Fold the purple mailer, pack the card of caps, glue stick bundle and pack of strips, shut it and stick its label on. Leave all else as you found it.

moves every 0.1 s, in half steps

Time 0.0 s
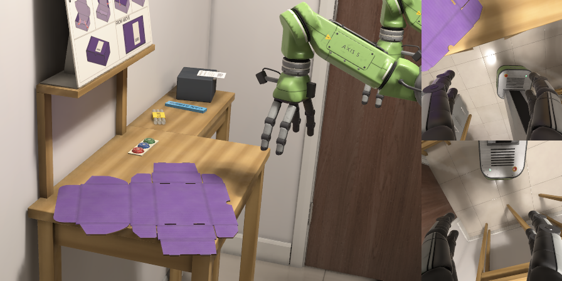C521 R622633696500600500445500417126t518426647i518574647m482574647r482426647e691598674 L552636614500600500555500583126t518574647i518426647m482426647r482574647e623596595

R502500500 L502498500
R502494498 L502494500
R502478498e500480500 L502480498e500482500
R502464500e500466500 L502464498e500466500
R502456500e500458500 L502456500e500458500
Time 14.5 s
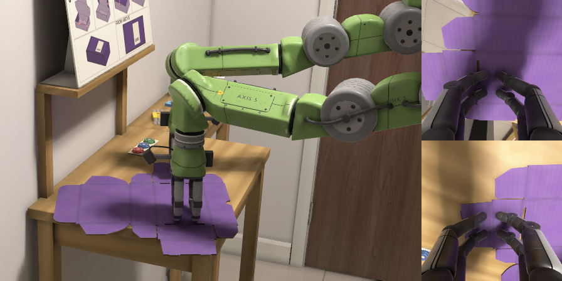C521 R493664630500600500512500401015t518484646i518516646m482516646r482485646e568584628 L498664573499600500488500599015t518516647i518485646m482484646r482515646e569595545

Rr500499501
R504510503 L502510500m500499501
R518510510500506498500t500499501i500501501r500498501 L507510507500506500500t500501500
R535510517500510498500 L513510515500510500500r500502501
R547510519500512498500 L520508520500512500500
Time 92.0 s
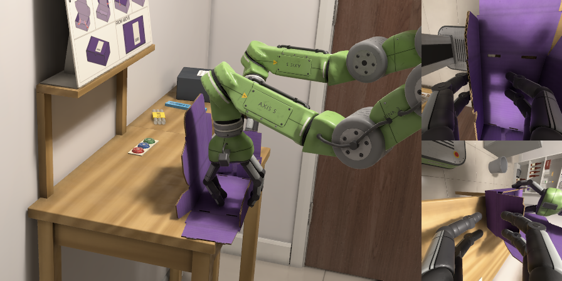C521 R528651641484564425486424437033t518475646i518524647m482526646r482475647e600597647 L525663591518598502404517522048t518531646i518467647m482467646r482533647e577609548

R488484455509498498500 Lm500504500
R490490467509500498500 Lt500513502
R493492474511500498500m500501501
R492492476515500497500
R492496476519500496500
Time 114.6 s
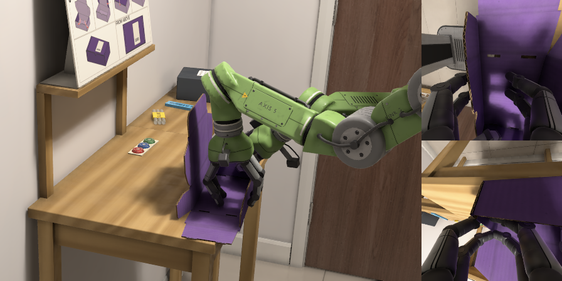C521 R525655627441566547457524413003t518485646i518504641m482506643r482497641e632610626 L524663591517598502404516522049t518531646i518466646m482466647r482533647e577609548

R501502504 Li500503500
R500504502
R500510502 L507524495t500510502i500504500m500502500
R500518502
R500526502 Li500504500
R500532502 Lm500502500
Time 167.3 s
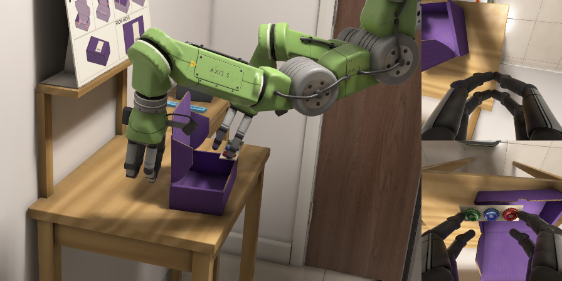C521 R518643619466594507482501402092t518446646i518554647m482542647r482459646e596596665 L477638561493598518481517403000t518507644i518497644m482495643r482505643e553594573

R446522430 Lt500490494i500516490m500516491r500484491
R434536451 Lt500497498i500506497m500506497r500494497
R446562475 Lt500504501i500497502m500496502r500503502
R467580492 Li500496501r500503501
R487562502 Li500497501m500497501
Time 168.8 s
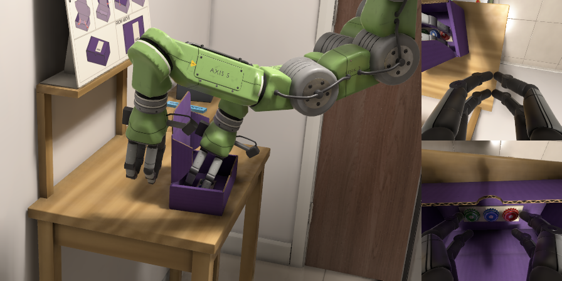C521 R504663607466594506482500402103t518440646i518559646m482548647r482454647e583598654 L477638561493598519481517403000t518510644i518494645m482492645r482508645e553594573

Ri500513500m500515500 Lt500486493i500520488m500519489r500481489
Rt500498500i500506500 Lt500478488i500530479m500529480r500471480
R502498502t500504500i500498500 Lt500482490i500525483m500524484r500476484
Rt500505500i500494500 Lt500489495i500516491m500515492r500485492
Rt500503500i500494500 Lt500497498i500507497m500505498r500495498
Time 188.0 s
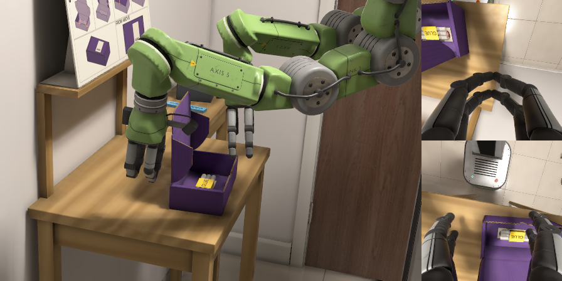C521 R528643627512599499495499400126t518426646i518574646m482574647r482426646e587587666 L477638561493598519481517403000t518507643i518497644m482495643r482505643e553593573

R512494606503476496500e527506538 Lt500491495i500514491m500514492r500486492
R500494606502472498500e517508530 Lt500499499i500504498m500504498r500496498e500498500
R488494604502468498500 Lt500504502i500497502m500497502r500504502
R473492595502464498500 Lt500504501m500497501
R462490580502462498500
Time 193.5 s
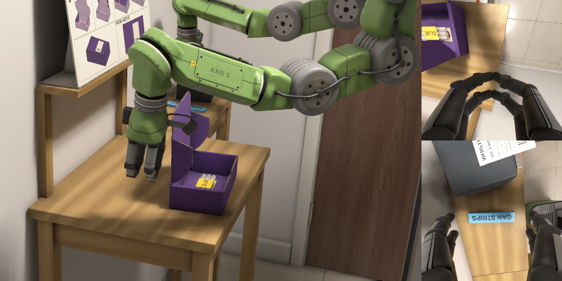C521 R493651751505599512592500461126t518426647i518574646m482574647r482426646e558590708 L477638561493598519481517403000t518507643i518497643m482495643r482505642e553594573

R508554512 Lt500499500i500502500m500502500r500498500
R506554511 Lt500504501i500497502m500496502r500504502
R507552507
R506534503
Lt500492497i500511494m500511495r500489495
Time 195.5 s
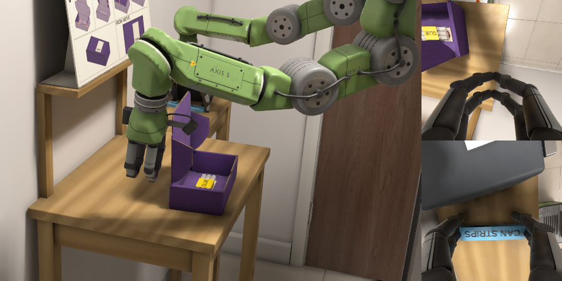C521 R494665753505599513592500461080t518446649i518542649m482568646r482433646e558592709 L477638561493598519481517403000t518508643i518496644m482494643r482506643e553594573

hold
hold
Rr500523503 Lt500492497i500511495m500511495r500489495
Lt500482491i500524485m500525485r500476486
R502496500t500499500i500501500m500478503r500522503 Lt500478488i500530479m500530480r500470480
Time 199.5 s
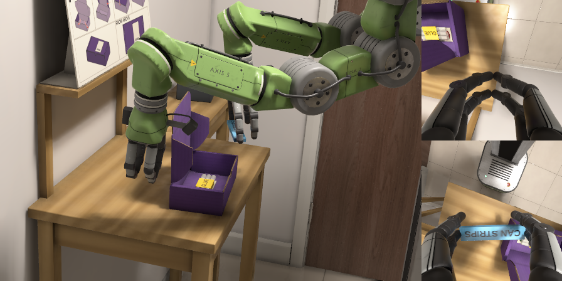C521 R529643642513599502508501400081t518445649i518543649m482568646r482433646e592588672 L477638561493598519481517403000t518508644i518496644m482494643r482506643e553593573

R503506399498528500500m500477504r500522503e472492466 Lt500478488i500530480m500529481r500470481
R494504397498524500500i500499500e463492458 Lt500485491i500522486m500521487r500479487
R485504397498522500500t500501500 Lt500492496i500512493m500512494r500488494
R479502398498522500500m500476504 Lt500500499i500503499m500502500r500498500
R465500408498518502500r500523503 Lt500504501i500497502m500496502r500504502
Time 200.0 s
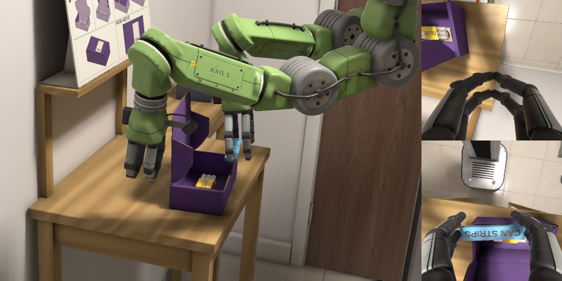C521 R526644615514599499486501401080t518446649i518542649m482568646r482433646e582585660 L477638561493598518481517403000t518508644i518496644m482494644r482506644e553593573

R444500424498512502500r500522503
R437518449498508502500m500477504
R450556474t500499500i500501500 Lt500492497i500511494m500511495r500489495
R473570495m500478504r500521503 Lt500482491i500524484m500525485r500476485
R489548502 Lt500478488i500530479m500530480r500470480
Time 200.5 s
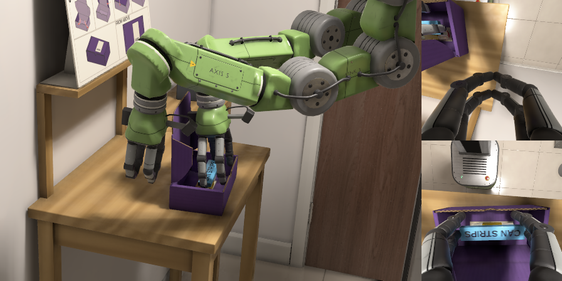C521 R514655605515599498482501402081t518445649i518542649m482568646r482433646e568585650 L477639561493598519481517403000t518507643i518497643m482495643r482505643e553593574

R499524504 Lt500485492i500521486m500521487r500479487
R502516502m500477504r500522503 Lt500492496i500512493m500512494r500488494
R502512502t500499500i500502500m500479504r500520503 Lt500499500i500502500m500502500r500498500
Rt500492500i500513501m500489504r500510504 Lt500503501i500497502m500496502r500504502
Rt500488499i500526499m500501502r500498502 Lt500503501
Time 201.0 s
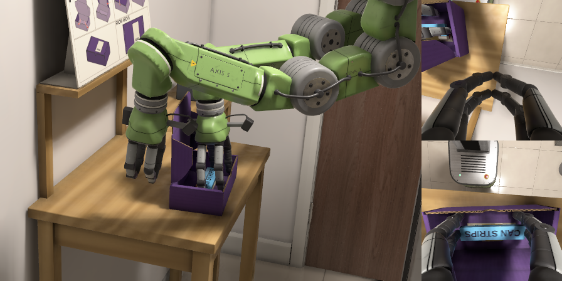C521 R514658605514599498482500402093t518441649i518550650m482569646r482432647e568587650 L477638561493598519481517403000t518509644i518495645m482493644r482507644e553593573

Rt500485498i500528497m500505500r500493500
Rt500488498m500506500r500494500 Lt500492497i500511494m500511495r500489495
Rr500495499 Lt500482491i500524485m500524486r500476486
Rt500497499m500501500r500499500 Lt500478487i500530479m500530480r500470480
Lt500485492i500522486m500521487r500479487
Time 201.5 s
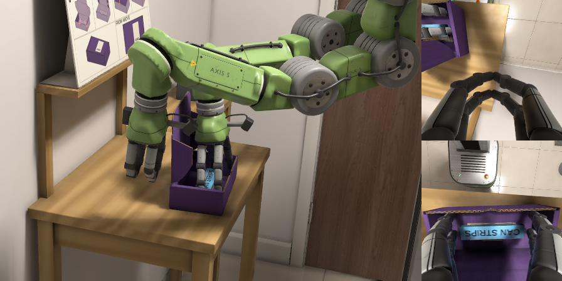C521 R514658605514599498482500402126t518426647i518573647m482575647r482425647e568587650 L477638561493598519481517403000t518506643i518497644m482495643r482505643e553593574

R502500500 Lt500493496i500513493m500512494r500488494
Lt500500499i500503499m500502500r500498500
Lt500504501i500497502m500496502r500504502
hold
hold
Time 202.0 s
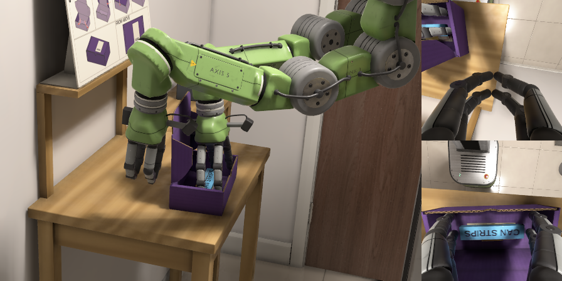C521 R513658605514599498482500402126t518426647i518573646m482574647r482426647e568587650 L477638561493598519481517403000t518511644i518494645m482492645r482508645e553593573

Lt500492496i500511494m500511494r500489494
Lt500482491i500524484m500525485r500475485
Re498488498 L504498501t500480489i500530478m500530480r500470480
R502488502 L531498498t500485492i500522485m500522486r500478486
R502472502 L567498493t500500499i500502497m500503497r500497497
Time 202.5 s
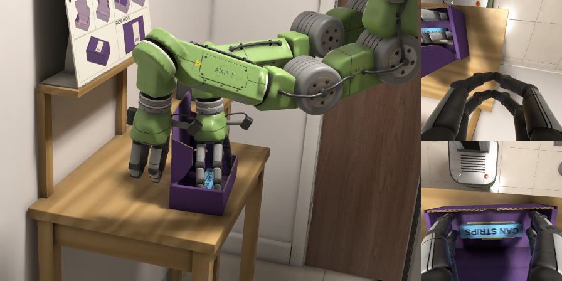C521 R513657605514599498482500402126t518426647i518573646m482574647r482426647e568585650 L481639560493598519481517403000t518507643i518497643m482495643r482505643e555593574

R504466503 L591500491t500515502i500482503m500484503r500516503
R504462503 L596496490502502500500t500518503i500477504m500479504r500521504
R524458511 L568498495t500514503i500481504r500518504
R553452522 L529500497i500491502m500491502r500509502
R560462548 Lt500500501i500499500r500502500
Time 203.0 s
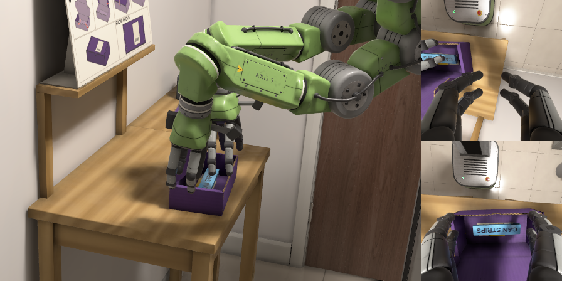C521 R520646609513599497482500402126t518426647i518573646m482574647r482426647e574583653 L497639558492598520480518404032t518524646i518476647m482475646r482524646e570595577

R553478575498500500500 Lt500498500m500501500r500499500
R537490595 Lt500498500i500502500m500502500r500498500
R522494604496500497500 L502496502t500498500m500502500
R510494606496500499500 Lm500502500r500498500
R502494606498500500500 Li500501500m500502500
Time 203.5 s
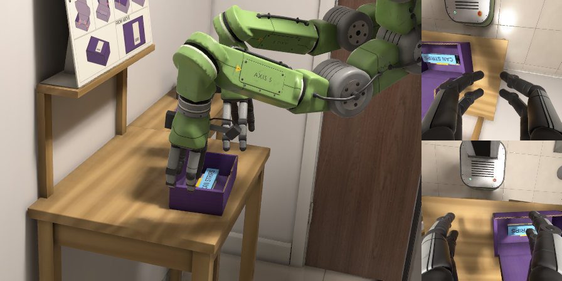C521 R526643634512599493482496402126t518426647i518573646m482574647r482426647e588585669 L497638559493598520480518404027t518521646i518478647m482478646r482522646e570595577

R490494606498500502500 Lt500499500
R480494604 Lr500499500
R468494600499500504500 Lm500501500
R457492596501500506500 Lt500499500i500501499m500501500r500498500
R448492590502500509500 Lm500501500r500499500
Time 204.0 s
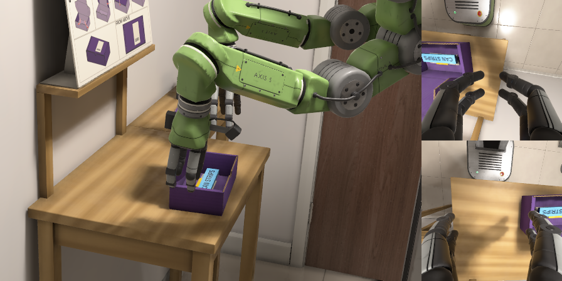C521 R517641660509599491482493402126t518426647i518573646m482574647r482426647e589585676 L497638559493598520480518404025t518520646i518479647m482479646r482521646e570595577

R439492584502500509500
R435490581502500511500
R437488582502500513500
R456490589501500515500
R483492597499500514500
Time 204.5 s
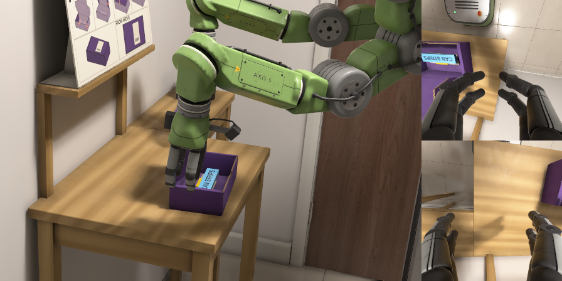C521 R502639683499600491483491402126t518426647i518573646m482574647r482426647e579586682 L497639559493598520480518404024t518520646i518480646m482480646r482520646e570595577

R518494597497502516500
R548496591495500515500
R566498582493500513500
R573500577494500511500
R553500553497500507500
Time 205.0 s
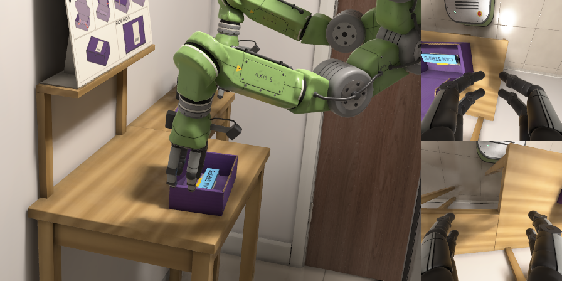C521 R515638706487598485484483403126t518426647i518573646m482574647r482426647e593590687 L497638559493598520480518404024t518520646i518480646m482480646r482520646e570595577

R522500523499500504500
R504500503
hold
hold
hold
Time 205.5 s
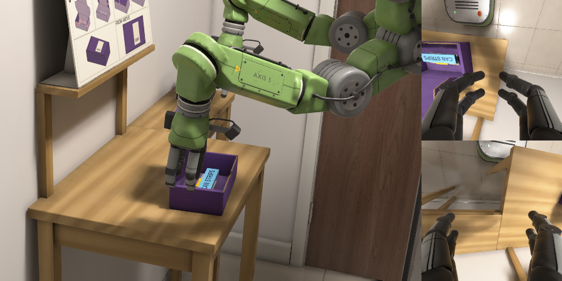C521 R516638707486598485484483403126t518426647i518573646m482574647r482426647e595591687 L497638559493598519480518404024t518520646i518480646m482480646r482520646e570595577

hold
R504500501 L504498499
R504500501 L504498499
hold
hold
B499502501
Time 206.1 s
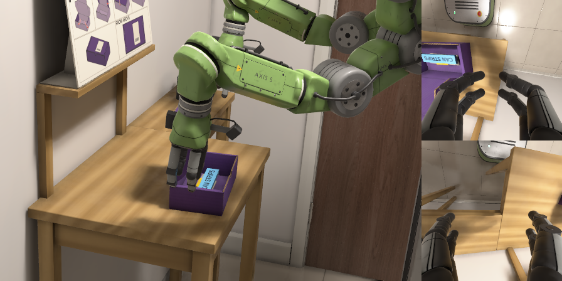C521 R517638707486598485484483403126t518426647i518573646m482574647r482426647e595591687 L497638558493598519480518404024t518520646i518480646m482480646r482520646e570595577

B495510504
B488524510
B480537516
B476545520
B476546520
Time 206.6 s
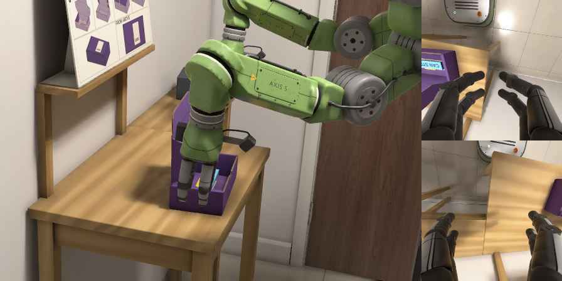C521 R517639687487598484488483402126t518426647i518573646m482574647r482426647e597591670 L504638538492598519484517403024t518520646i518480646m482480646r482520646e576595560

B478541518
B484530513
B492515507
hold
hold
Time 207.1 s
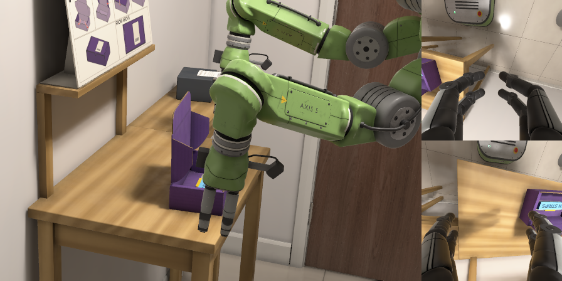C521 R519638667488598484492483402126t518426647i518573646m482574647r482426647e598591655 L511638518491598519488518402024t518520646i518480646m482480646r482520646e582595543

hold
hold
hold
hold
hold
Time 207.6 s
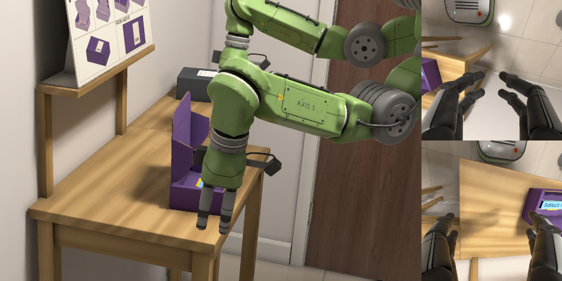C521 R518638668488598484492483402126t518426647i518573646m482574647r482426647e598591655 L511638518491598519488518402024t518520646i518480646m482480646r482520646e582595544

hold
hold
R499506496490514490500e482500507 L480482539494514501500
R499510484479526482500 L462466570490528500500
R498510481476532477500 L453460583488534500500
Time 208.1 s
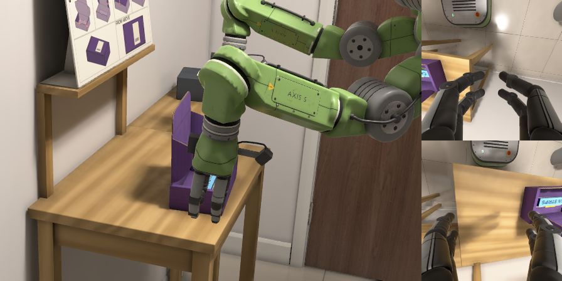C521 R518640666493597478482477404126t518426647i518573646m482574647r482426647e595590656 L507635526493599516479514403024t518520646i518480646m482480646r482520646e580593545

R497510483476532477500 L453462583487534502500
R497510485476532477500 L455462585489536502500
R499512485476532477500 L457460585489536502500
R499512484476532479500 L461458586487538502500
R499510484476532479500 L463458585487540504500
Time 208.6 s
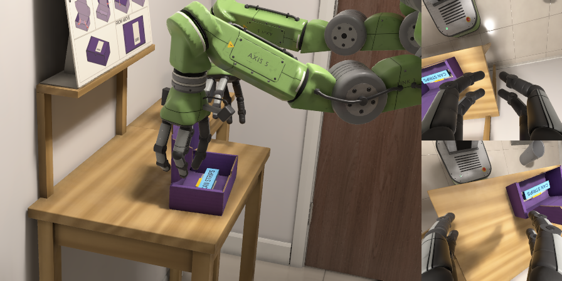C521 R517643661504590457448465422126t518426647i518573646m482574647r482426647e587585661 L494625548496600505447502415024t518520646i518480646m482480646r482520646e569587550

R501510486476532477500 L468456581489542506500
R501510486476532477500 L476456579489544506500
R499510484476532479500 L486458573488544508500
R499510484476532479500e487510514 L494462564490544510500e493494517
R501510484478532477500 L501462557490544510500e499494524
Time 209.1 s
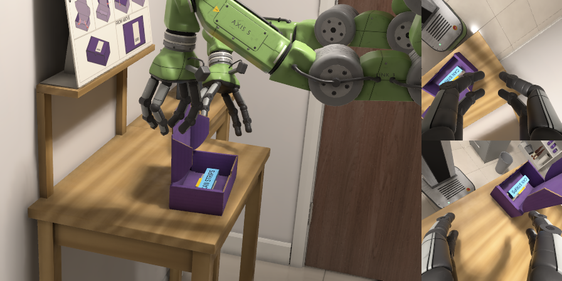C521 R516646656506577437421465450126t518426647i518573646m482574647r482426647e582584665 L487614569490599496418489443024t518520646i518480646m482480646r482520646e564583559

R501512484476532477500 L505466556490544510500e506496524
R499510484476532479500 L509470559491544513500e510500522
R501514484476532479500e497502507 L512478563493544515500e514510521
R501512482476532479500e499498506 L514482574495542517500e518516522
R501512482476532477500e497498506 L517492583496542520500e520526522
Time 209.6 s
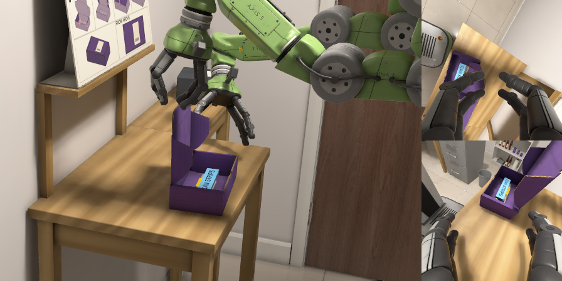C521 R516649651499560420404477483126t518426647i518573646m482574647r482426647e581584668 L489607586475597495405475482024t518520646i518480646m482480646r482520646e567584565

R500512482476532477500 L519502589500540520500
R500512482478532477500 L520510594502538523500
R502514480478532477500 L522516596502536523500
R502512480478530479500 L522516588504532521500
R503508486486518489500 L514510554504520513500
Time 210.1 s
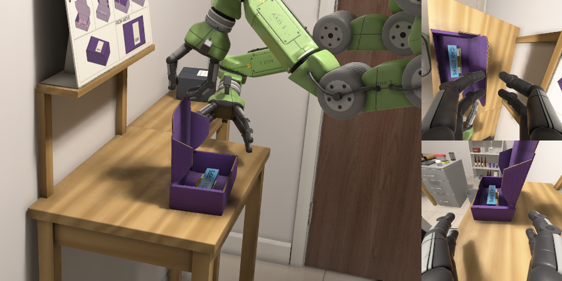C521 R515652646486544411401498515126t518426647i518573646m482574647r482426647e583588668 L493609611456590506411456514024t518520646i518480646m482480646r482520646e574595570

R501502494494506497500
Re521546488
L501500496
Re521544486
Re521544486
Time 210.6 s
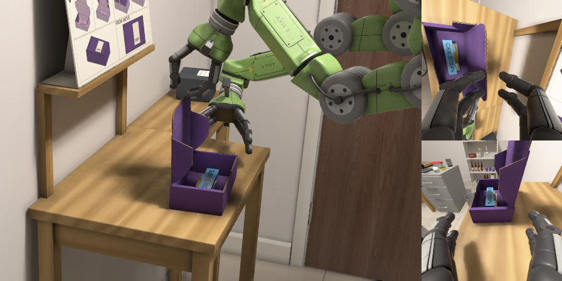C521 R515653646484542411402500518126t518426647i518573646m482574647r482426647e584588668 L493610614455589508413454516024t518520646i518480646m482480646r482520646e574596570

R503498496 L503500496
R501498494 L501500496
Re521544486
Re521544488
Re521544488
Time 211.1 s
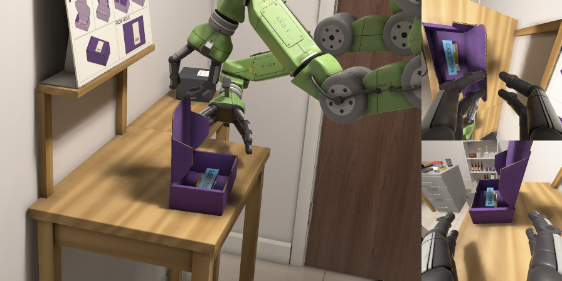C521 R515652645484542411402500518126t518426647i518573646m482574647r482426647e584588668 L493610614455589508413454516024t518520646i518480646m482480646r482520646e574596570

hold
R500504488e505512493 L502504498e498498500
R496512467e503510493 L503516496e503506496
R493520450e497502493 L505524495500500498500e503512496
R490522445 L503524494
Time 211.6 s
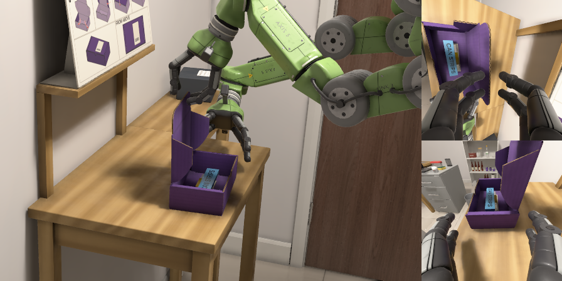C521 R514656638484542410402500517126t518426647i518573646m482574647r482426647e584590666 L494614613456589508412455516024t518520646i518480646m482480646r482520646e575597569

R490522445 L503526496498500498500
R492522446 L503526496498500498500
R496518458t500506500i500494500m500494500r500506500 L505520497500500498500t500496500i500504500m500504500r500496500
R500506480t500512500i500488500m500489500r500511500
Rt500512500i500488500m500489500r500511500 Lt500496500m500505500r500496500
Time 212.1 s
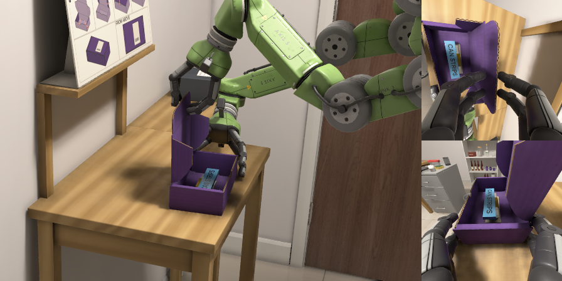C521 R512660628484542411402500517114t518435647i518565647m482566647r482434647e583592662 L494619613457590508411457516018t518516646i518483646m482483646r482517646e576599568

Ri500498500 L502498500t500496500i500504500m500505500r500496500
Rt500503501i500491502m500492502r500507502 Lt500496500i500504500m500505500r500496500
R500500500t500512504i500475504m500477504r500522504 Lt500496500m500505500r500496500
Rt500522503i500460501m500462502r500536502e524544490 Lt500496500i500504500m500505500r500496500
Rt500523503i500464501r500537502 Lt500496500i500504500m500501500r500496500
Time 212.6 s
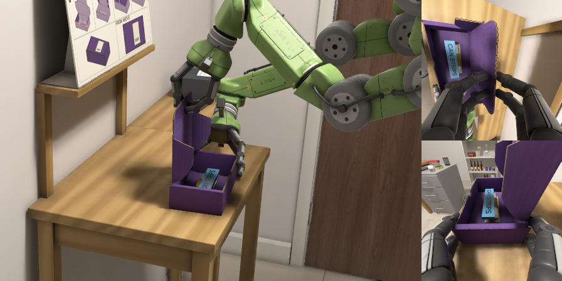C521 R512660628484542411402500518106t518438648i518560648m482561648r482437648e583592662 L494619613457590508411457516007t518511646i518488646m482488647r482512646e576599568

Rt500523502m500466501r500537501e527544489 Lt500496500m500499499r500496500
Re527544489 Lt500496500i500504500m500499499r500495500
Re527544489 Lt500501500i500499500m500499500r500495500
Re527544489 Lr500495500
Re527544489 Lt500495498i500507497m500506498r500494497
